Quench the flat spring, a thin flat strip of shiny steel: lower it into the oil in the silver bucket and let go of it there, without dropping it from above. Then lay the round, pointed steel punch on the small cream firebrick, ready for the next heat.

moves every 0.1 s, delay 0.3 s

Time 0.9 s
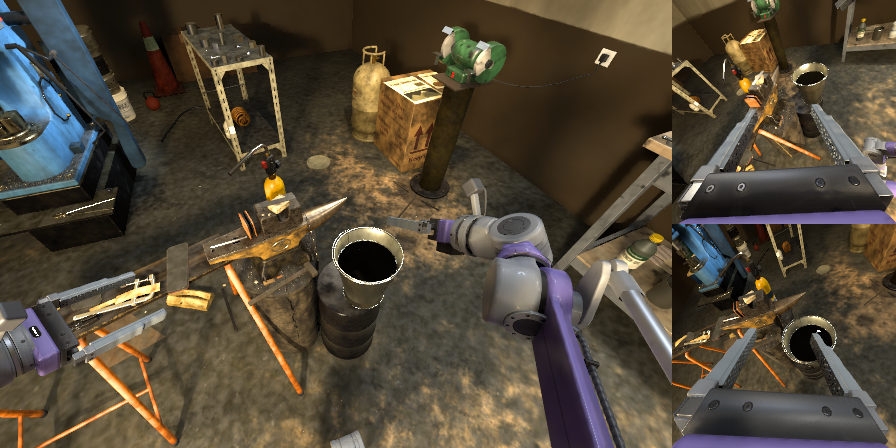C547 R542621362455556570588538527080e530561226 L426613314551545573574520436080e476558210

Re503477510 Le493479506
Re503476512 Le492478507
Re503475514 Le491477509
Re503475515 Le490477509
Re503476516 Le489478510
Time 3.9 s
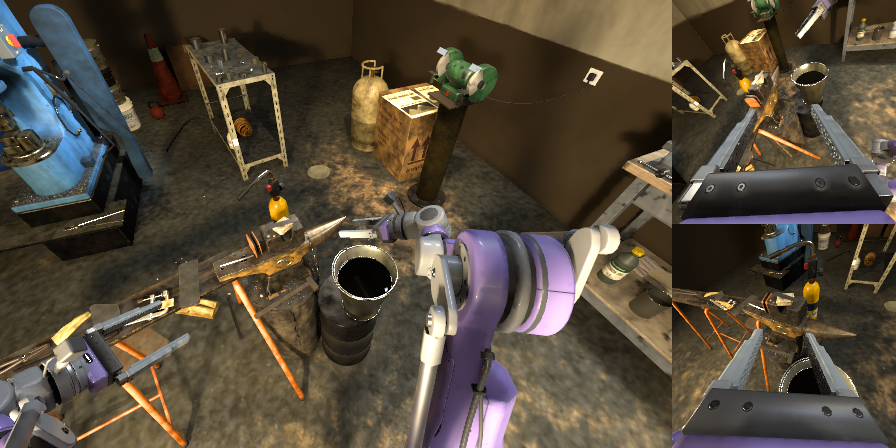C547 R511660393422549538553522582059e546566292 L426638315551546573574520436080e464557221

R474512527505483498497
R473512526505483499500
R474512527506482499496
R474512528506482498500
R473513528505483498497
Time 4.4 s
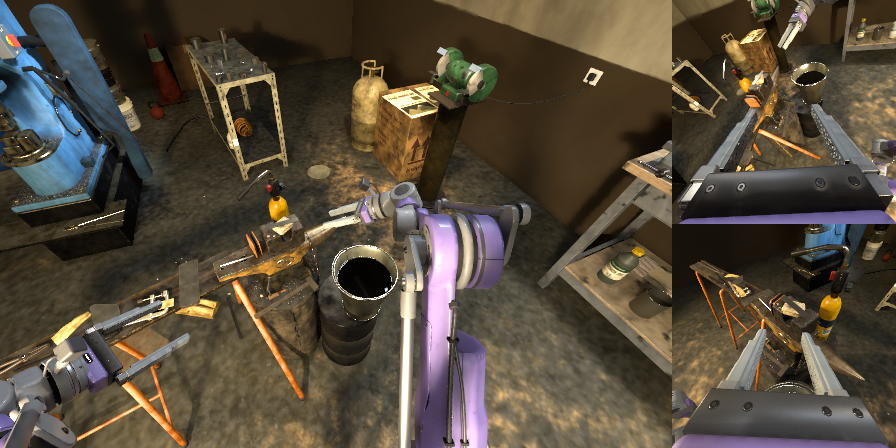C547 R498666406415549517527514595052e544581312 L426638315551546573574520436080e464557221

R474513527505484499500
R477511525505486499500
R483508519504490499500
R488506513502493499500
R494503507501496500500
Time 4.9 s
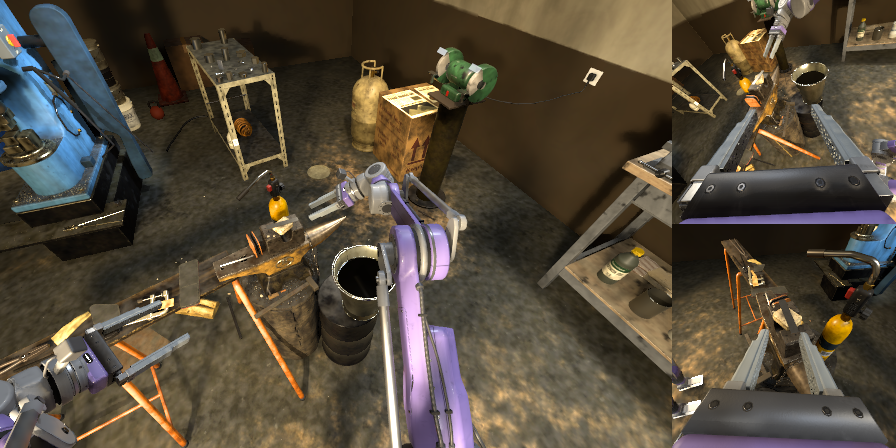C547 R482673423415551491491503600045e539605329 L426638315551546573574520436080e465557221

hold
hold
hold
hold
R496506499
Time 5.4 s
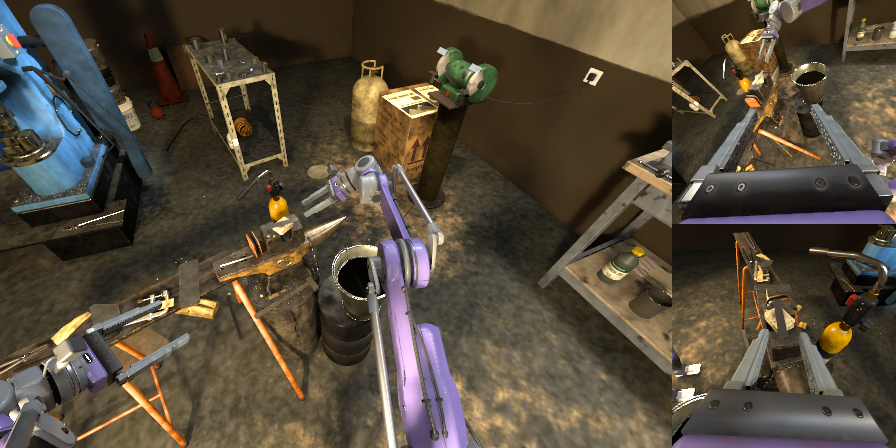C547 R478675428416552484482500598045e537623336 L426638315551546573574520436080e464557221

R493512498
R489517498
R487519498500501500500
R486518497
R487514497
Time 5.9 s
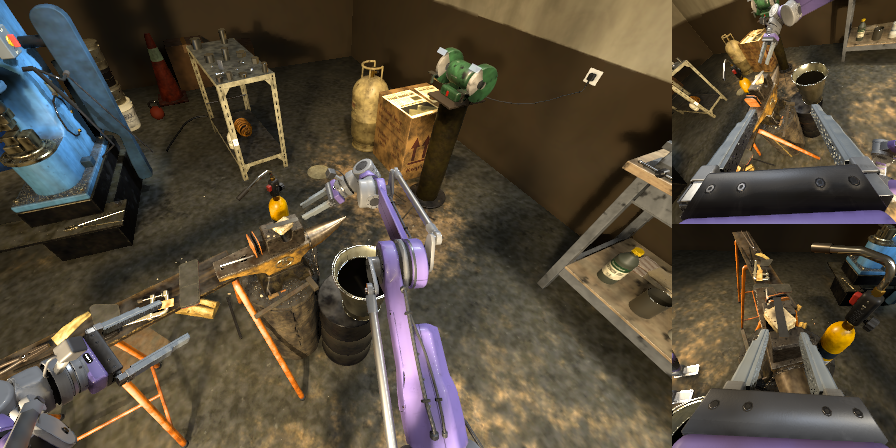C547 R476679427416552485482500598045e536623336 L426638315551546573574520436080e464557221

R488510498500500499500
R490507499
R494504499
hold
hold
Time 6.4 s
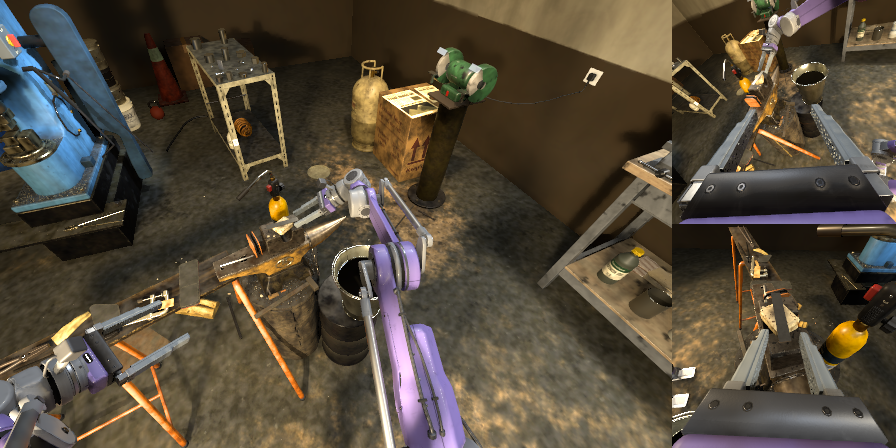C547 R469686426416553485483500599045e533626336 L426638315551546573574520436080e464557221

R500499500500500500460
R500500500500500500460
R500500500500500500460
R500500500500500500472
hold
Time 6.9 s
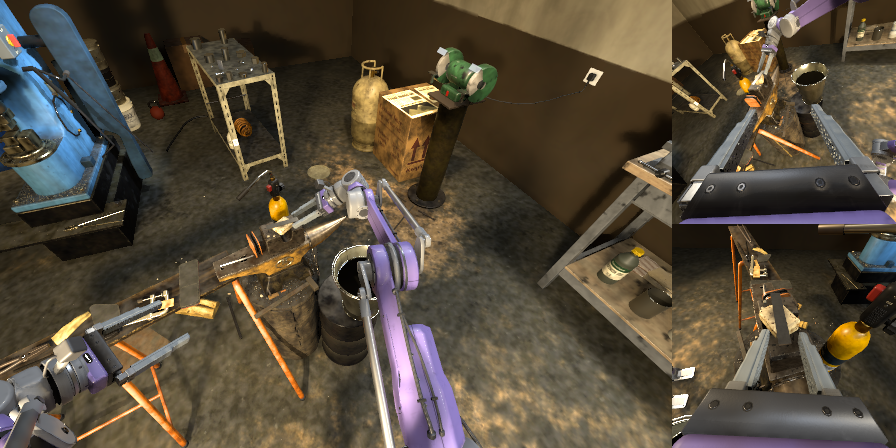C547 R468687426416553485483500599035e532626336 L426638315551546573574520436080e464557221

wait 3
R501493500
R501486500
R504479501501499501500
R507476503
R508479504
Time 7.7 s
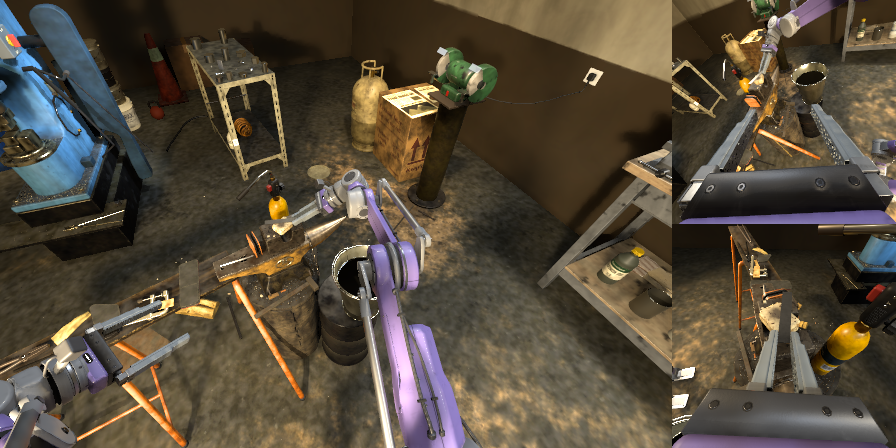C547 R468687426416553485483500599017e532625336 L426638315551546573574520436080e464557221

R506486503
R503493501
hold
hold
R500500500
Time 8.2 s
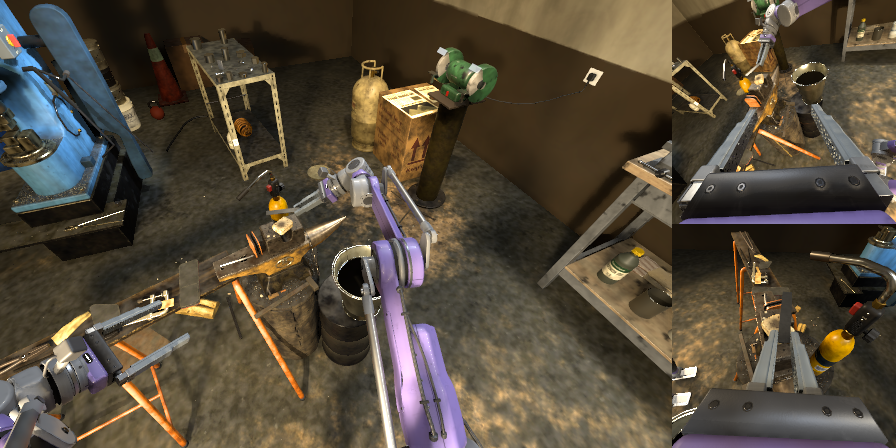C547 R471676427416553485482499598017e533622335 L426638315551546573574520436080e464557221

R501500500
R508500496499501498500
R517500491499503496500
R528500486499504494500
R537501482499505492500
R543503479499506489500
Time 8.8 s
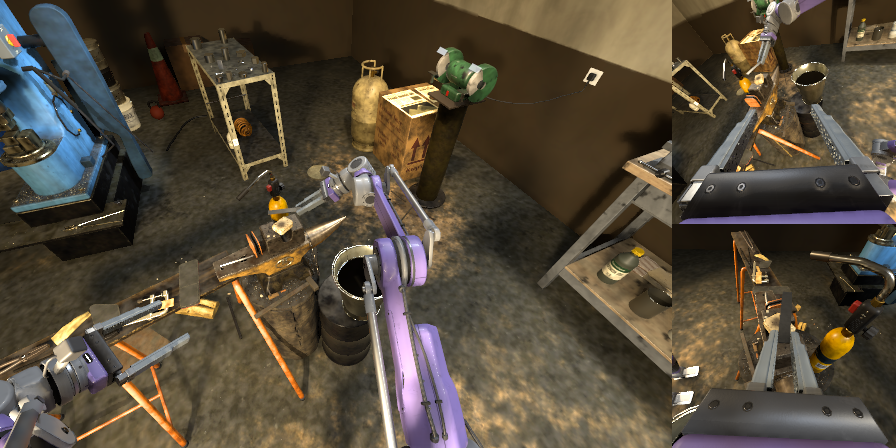C547 R473675426417554486483500599017e534619334 L426638315551546573574520435080e464557221

R545505478499507487500
R543507479498508486500
R540510481498508485500
R536512483498509484500
R533513485498509485500
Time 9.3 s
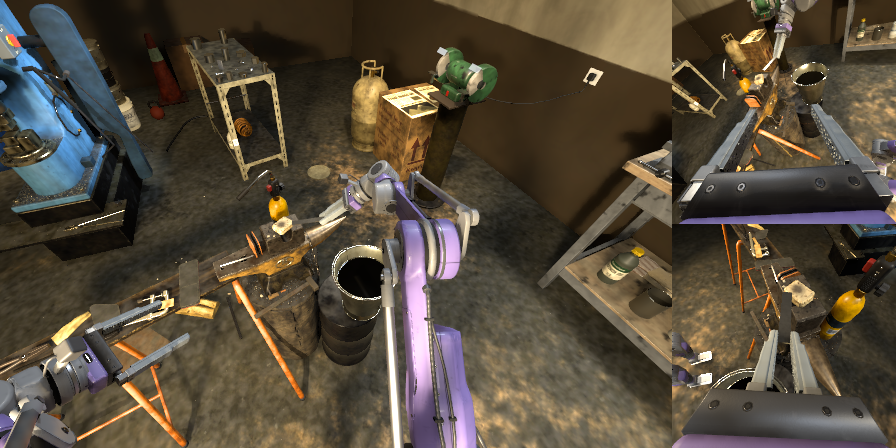C547 R495677415427568494496504600017e540597325 L426638315551545573574520435080e464557222

R530513486498509485500
R528514488498509484500
R526515488498509484500
R525517489498509485500
R526521488498510485500
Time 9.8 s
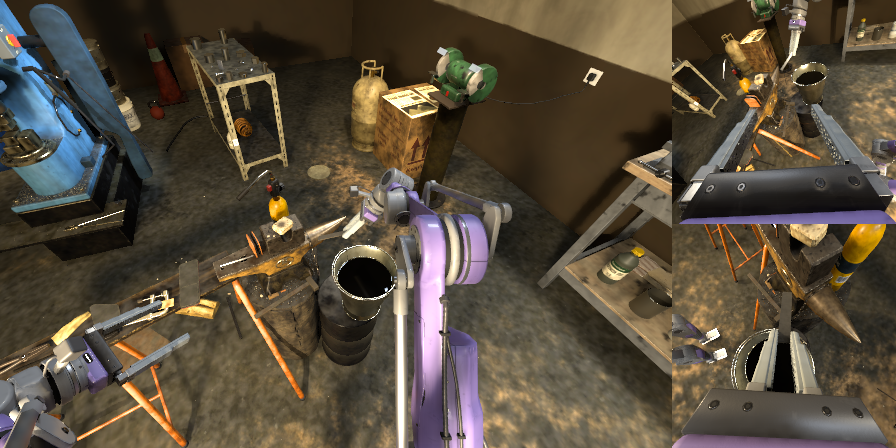C547 R513684406449586502515506599017e542584315 L426638315551546573574520435080e464557221

R526526488498509485500
R524534489498508486500
R520542491499507488500
R513548494499505492500
R507550497499503496500
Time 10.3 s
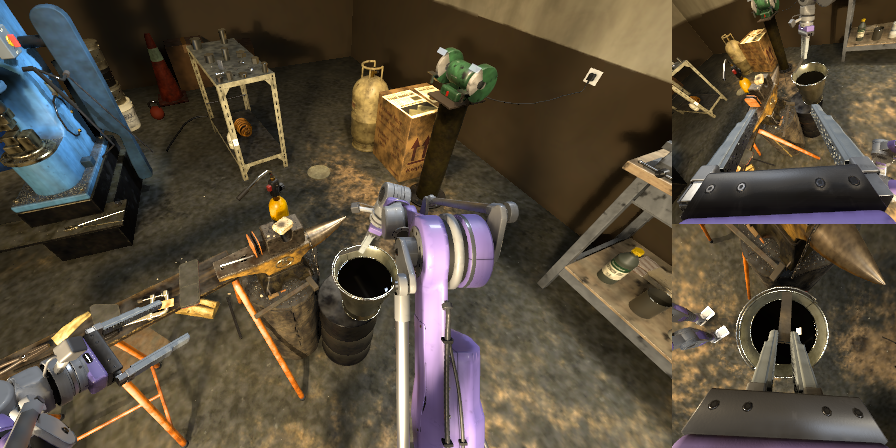C547 R527696400475597506533503594017e541581312 L426638315551546573574520436080e464557222

R503551499
R501551499
R500551499
R500550500
R500549500
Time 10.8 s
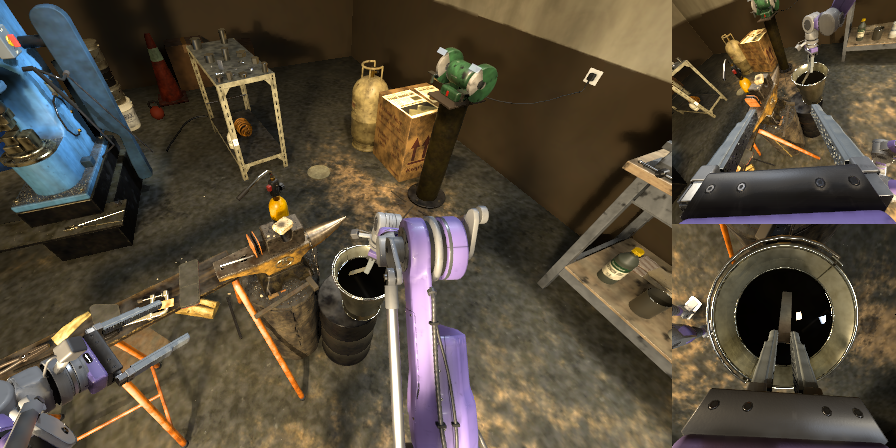C547 R532723398486599506539500592017e540592322 L426638315551546573574520436080e464557221

R500547500
R500539500
R500530500
R500521499
R500514499
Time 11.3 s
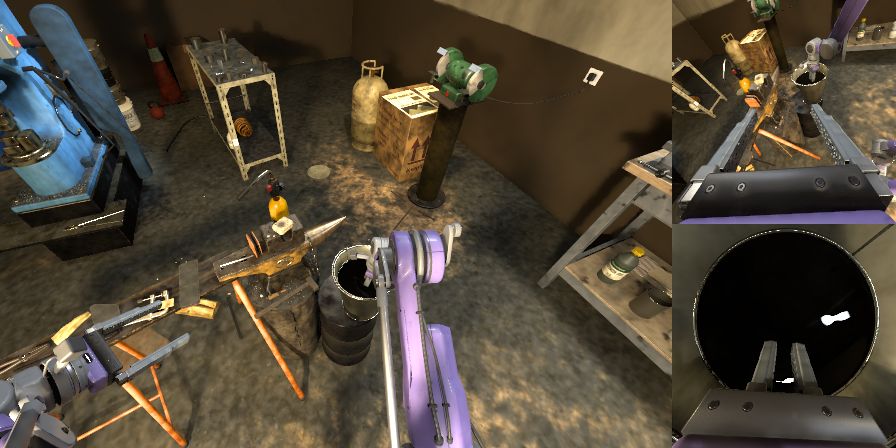C547 R532749397485599506539501592017e540613333 L426638315551546573574520436080e464557221

R500506500
hold
R501501500500500499500
hold
hold
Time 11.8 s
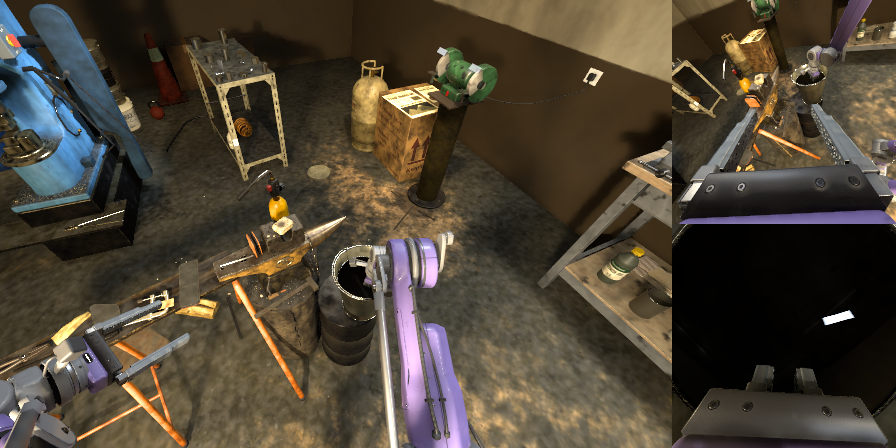C547 R532758397485599506539501592017e540622336 L426638315551546573574520436080e464557221

R500500500500500499519
hold
hold
hold
hold
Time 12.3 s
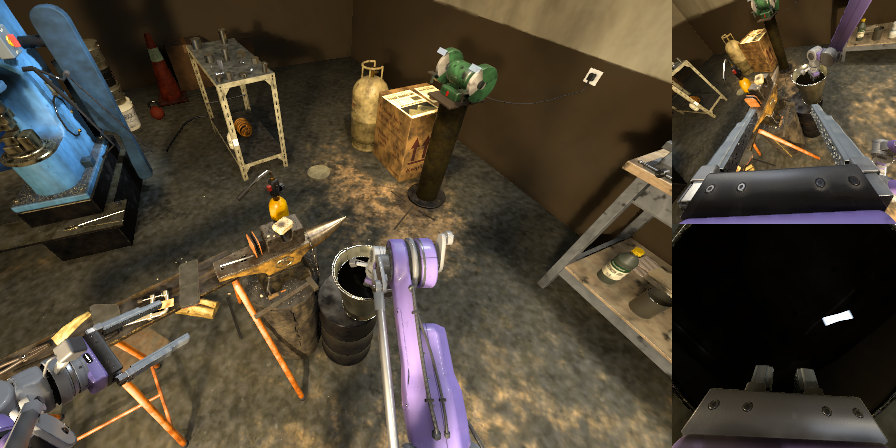C547 R532758397486599506539500592026e540622336 L426638315551546573574520436080e464557221

hold
R500492501 L499505507500501500500
R500482501 L498511515499502500494
R500471500 L495518525498502499500
R500462500 L494523532498503499492
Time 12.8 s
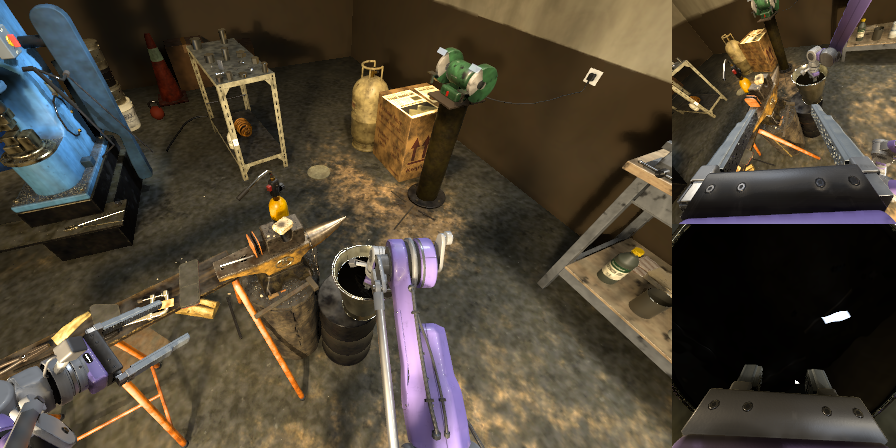C547 R532757397486599506539500592036e540622336 L426639315551546573574520435080e464557221

R500455500 L494527536497504499500
R500452500 L493529539497504499495
R501450500 L493530540497504499500
R501450500500500501500 L493530540497504499496
R502452499502500505500 L493530539497504500500
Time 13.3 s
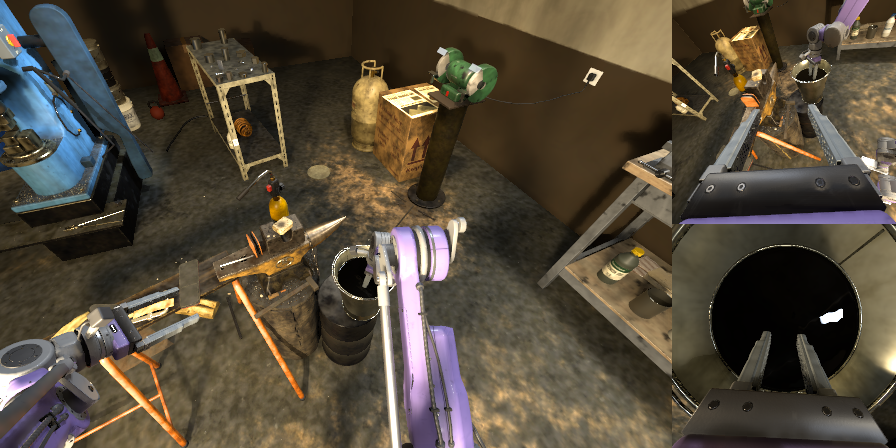C547 R532738397486599506539500592036e540607331 L423650331556547568570516430065e448559235

R504455499504500509500 L493529539497504500495
R505462498505500513500 L493529540497504499500
R506472497506500515500 L493530540497504499495
R507480498507500516500 L493530540497504499500
R507483498507500517500 L493529540497503500496
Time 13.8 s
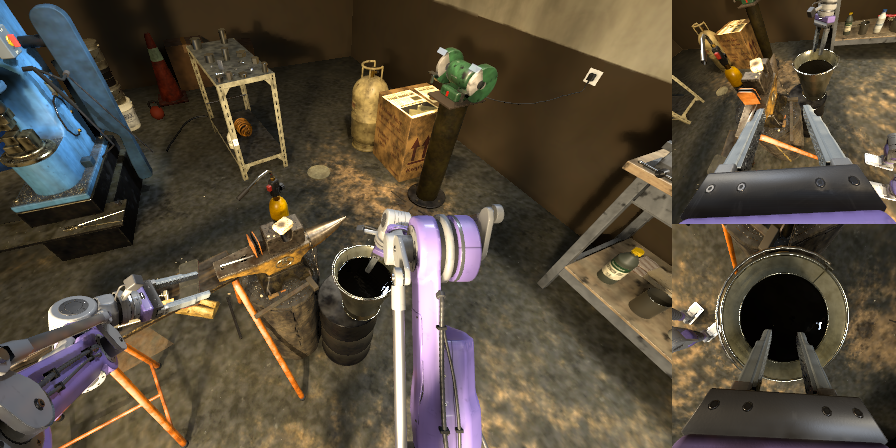C547 R534712397477597509539500592036e542588319 L420667353563550560564511424056e432571256

R508485497507500517500 L493529540497503500500
R508486497506499516500 L494529540497504499495
R507487497506499515500 L493530540497504499500
R506488498506500513500 L493529540498504499496
R505491498504500510500 L493527537498503499500
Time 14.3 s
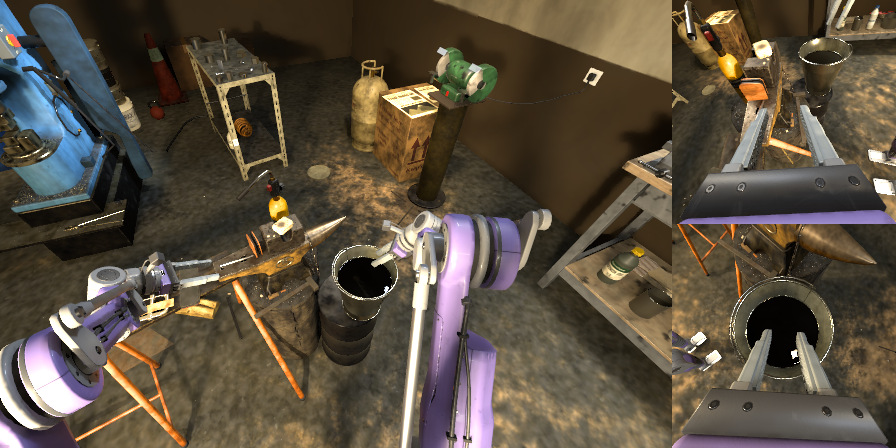C547 R538701395450584521539500592036e551583313 L416683375568552552558505419042e422590275

R503494498502500507500 L494524532498502500500
R501497499501500504500 L496518524498502500500
L497512516
L498507508500500500500
hold
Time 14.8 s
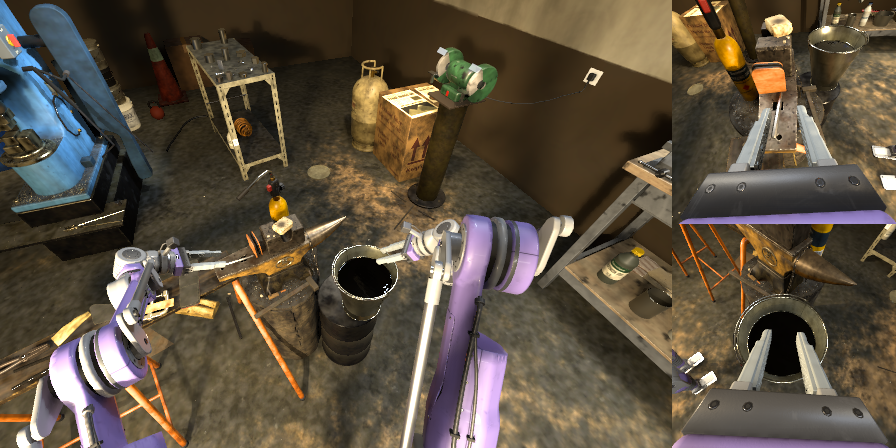C547 R540696394435571527539500592036e558584313 L413698394572553545552501415038e417617288

hold
L500499500
hold
hold
L505507503
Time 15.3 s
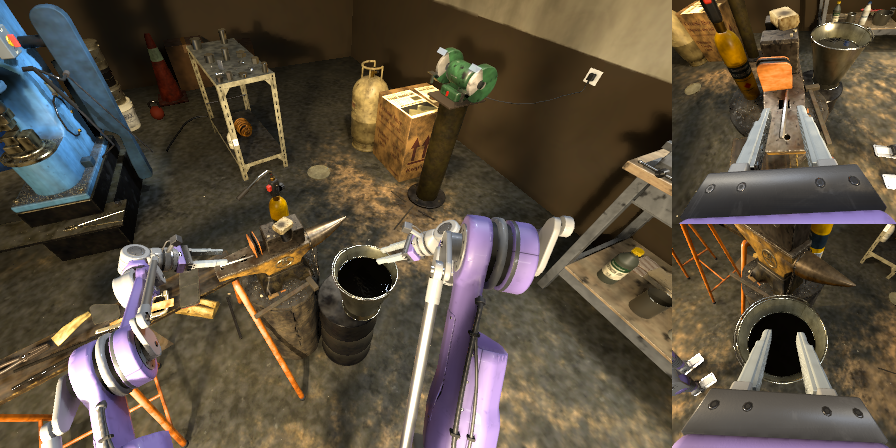C547 R540696394435571527539500592036e558584313 L412700397573553544552500414038e417626291

L509514506500501500500
L512519508
L512520508
L510517507
L508513505
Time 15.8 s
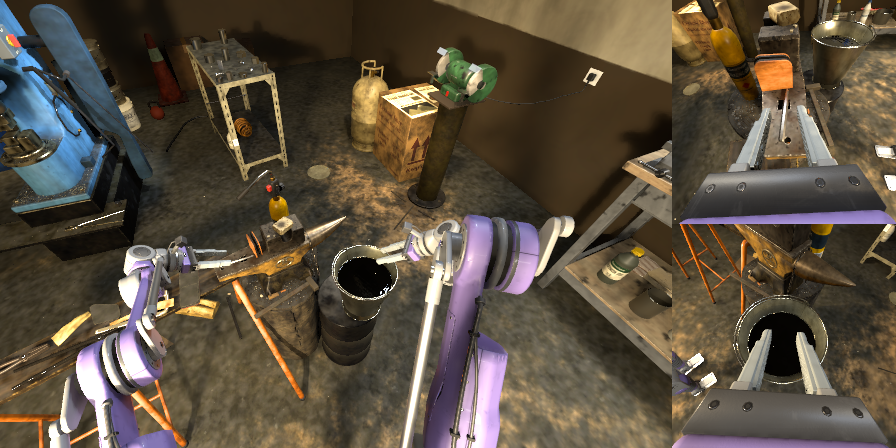C547 R540696394435571527539500592036e558584313 L415704399573553543551500414038e417628292

L504508502
hold
L500500500
L500500500500500500462
hold
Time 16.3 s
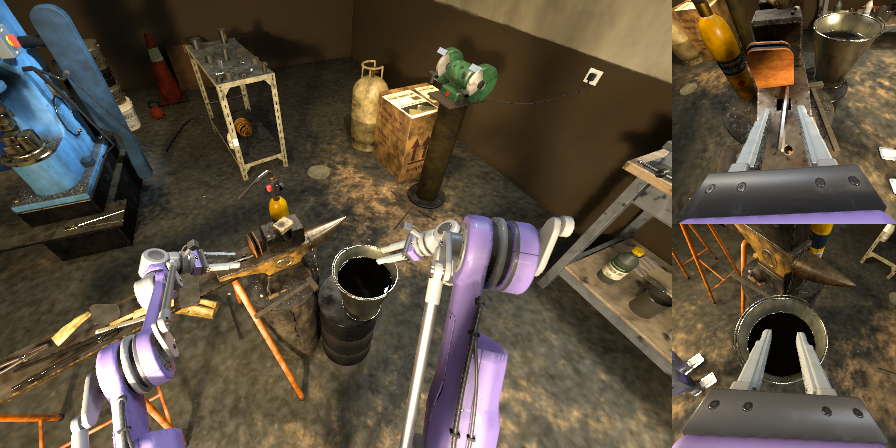C547 R540696394435571527539500592036e558584313 L419711402573553543551500414038e419635294

hold
hold
hold
hold
hold
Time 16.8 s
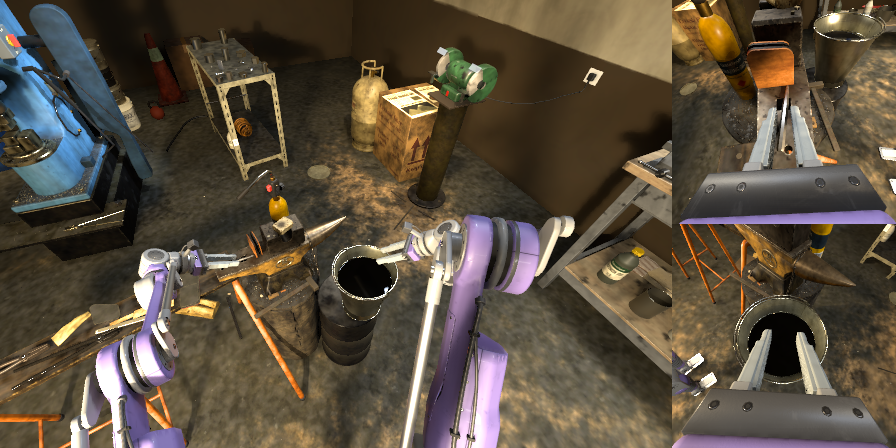C547 R540696394435571527539500592036e558584313 L419711402573553543551500414012e419635294

hold
L499493499
L498484499
L495474498
L494467497
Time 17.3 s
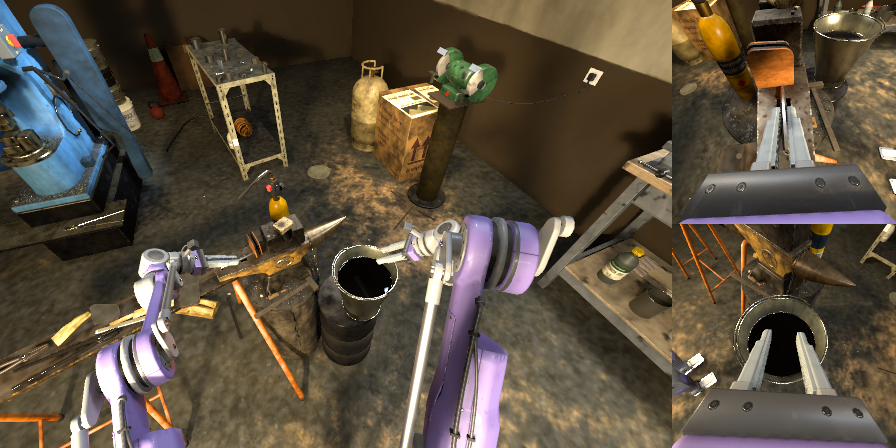C547 R540696394435571527539500592036e558584313 L419711402573553543551500414009e419635294

L495460498
L499457499
L500459500
R501500500 L500464500
L500473500
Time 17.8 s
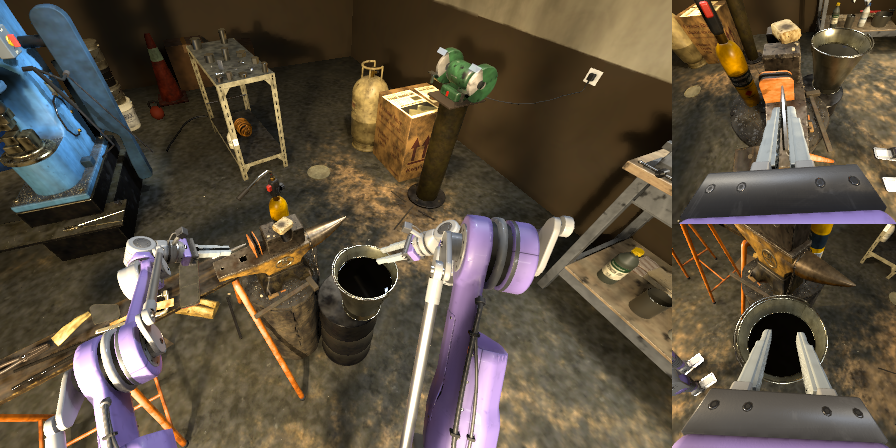C547 R540696394435571527539500592036e558584313 L417694401573553543551500414009e419624292

L500482500
L500491501
hold
L500499500
hold
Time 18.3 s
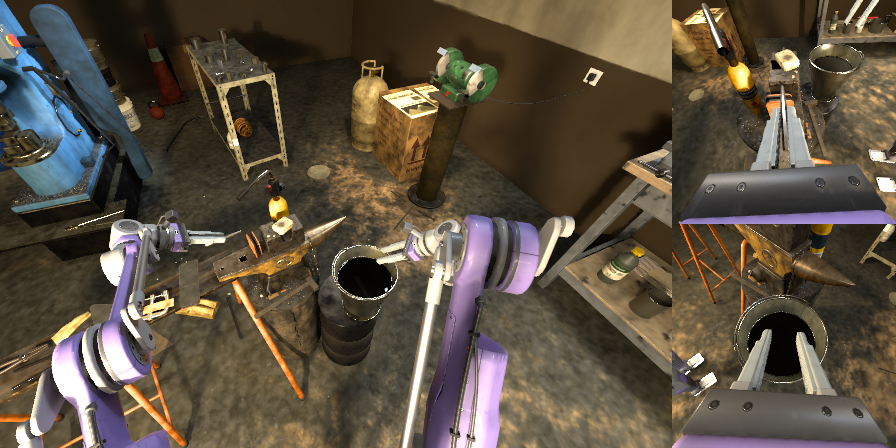C547 R540696394435571527539500592036e558584313 L417679401573553543551500414009e421613289

L501500500500499500500
L507499504500498500500
L516497508500496500500
R500500500 L527497513500494500500
L535496517500493500500
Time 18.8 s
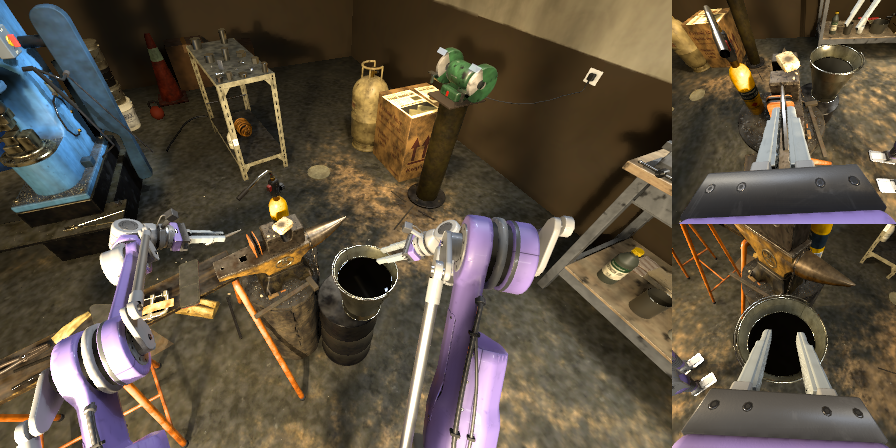C547 R540696394435571527539500592036e558584313 L417678401572553544552500415009e421613289

L540497521500492500500
L542498522500492500500
L544500522500493500500
L544501522500493500500
L543501521500493500500
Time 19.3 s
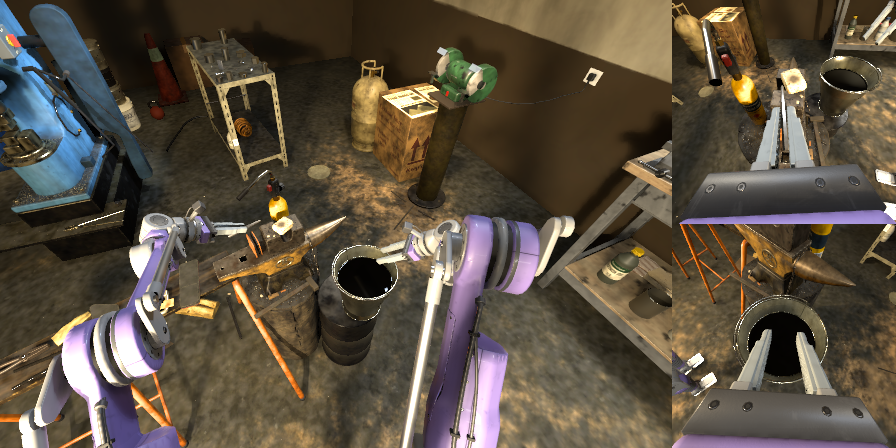C547 R540696394435571527539500592036e558584313 L434677410567553552562500421009e429605290

L540502519500494501500
L528510514500495500500
L514518507
L504518502
L501513501
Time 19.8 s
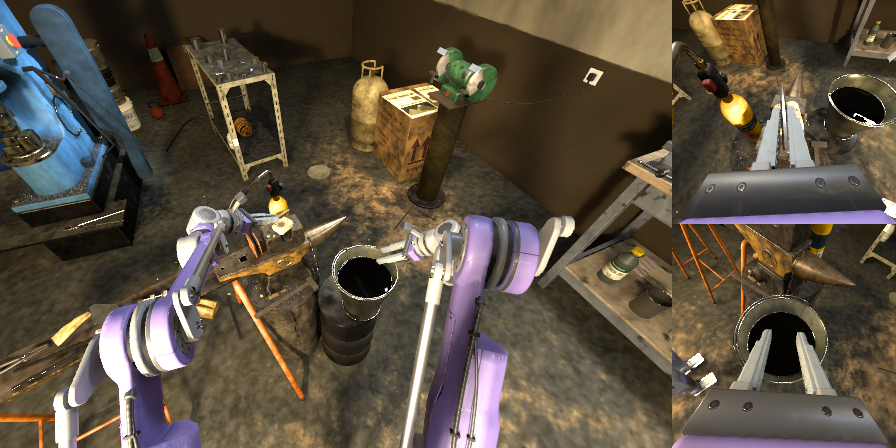C547 R540696394435571527539500592036e558584313 L457678421560554560571500429009e441602292

L500507500
hold
L500501499500500501500
hold
L500501500500500500527
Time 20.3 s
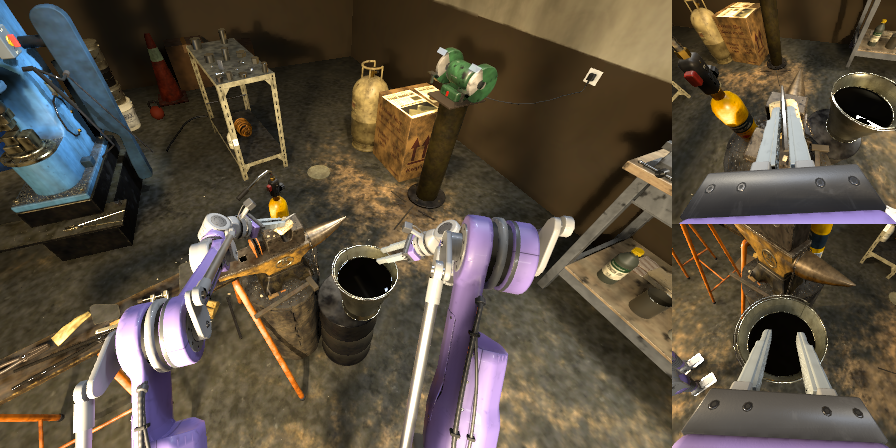C547 R540696394435571527539500592036e558584313 L459684422559553561572500430009e443606295

hold
hold
hold
hold
hold
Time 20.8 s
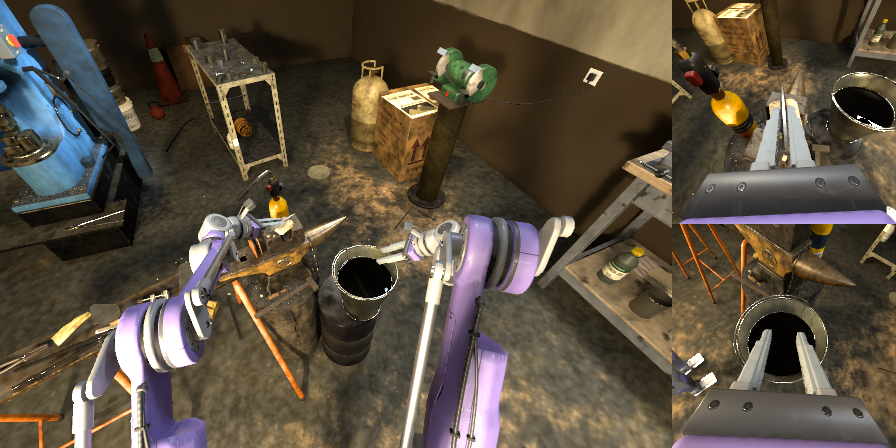C547 R540696394435571527539500592036e558584313 L459684422559553561572500431017e443606295

L499500500
L498494498
L495486495
L491479490
L486475485
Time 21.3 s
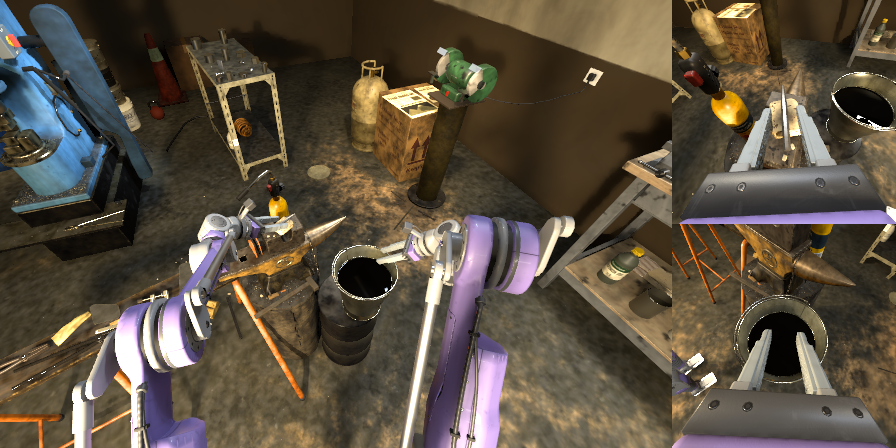C547 R540696394435571527539500592036e558584313 L459684422559553561572500431036e443606295

L480473480
L476474476
L477477476
L480480478
L485485484
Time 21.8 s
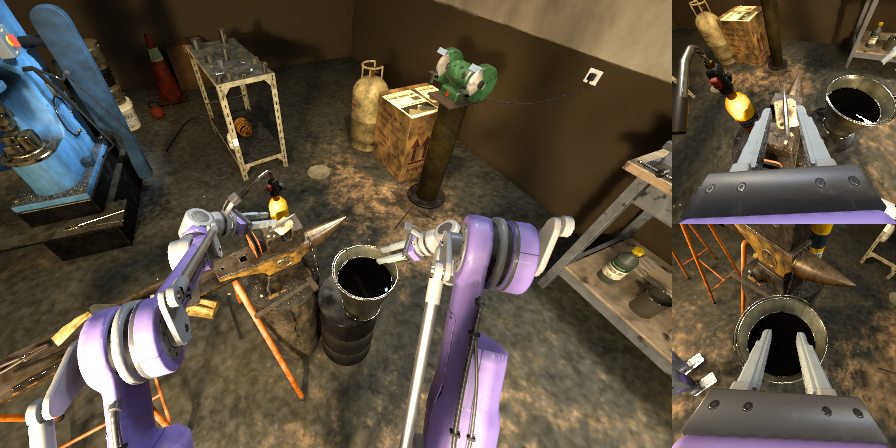C547 R540696394435571527539500592036e558584313 L452672414559553561572500431036e441596288

L490490489
L495496495
L498499499
hold
hold
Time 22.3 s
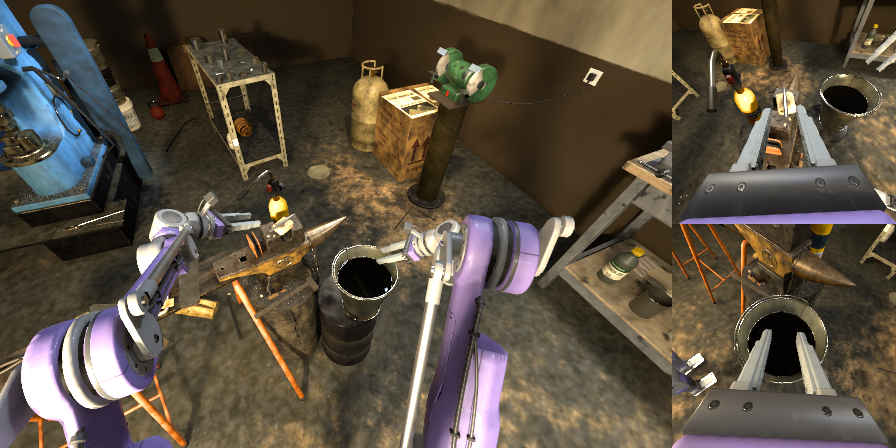C547 R540696394435571527539500592036e558584313 L443663405559553561572500431036e438587280

hold
hold
hold
hold
hold
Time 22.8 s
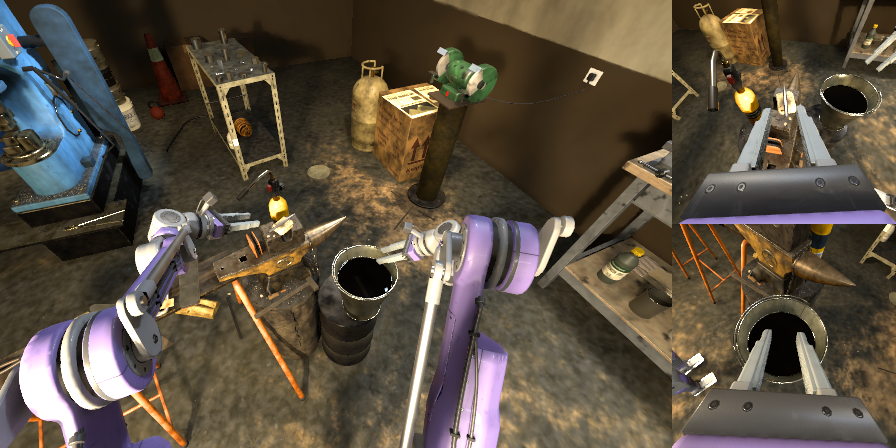C547 R540696394435571527539500592036e558584313 L443663405559553561572500431036e438587280

hold
hold
hold
hold
hold
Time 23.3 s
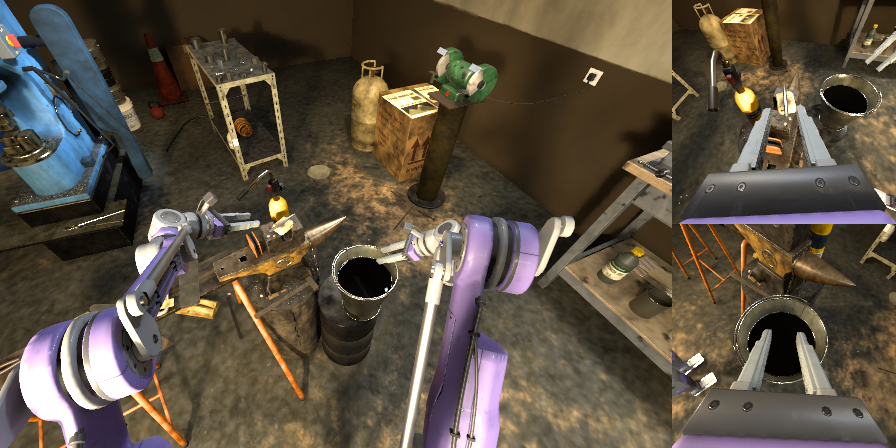C547 R540696394435571527539500592036e558584313 L443663405559553561572500431036e438587280

hold
hold
hold
hold
hold
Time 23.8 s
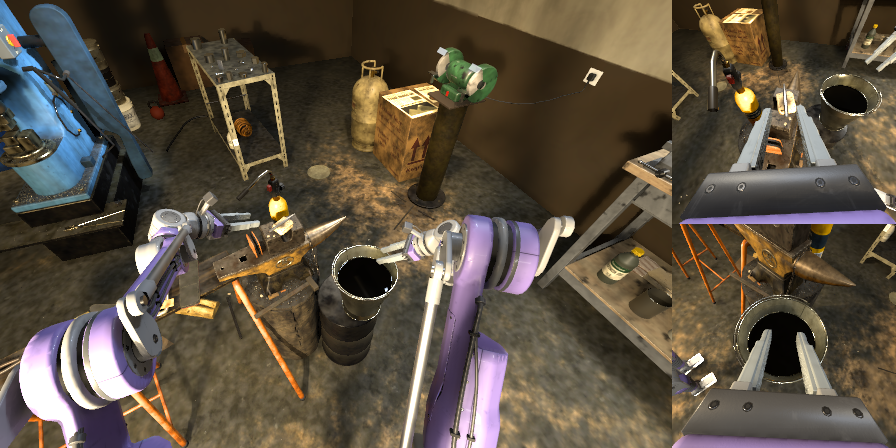C547 R540696394435571527539500592036e558584313 L443663405559553561572500431036e438587280

done
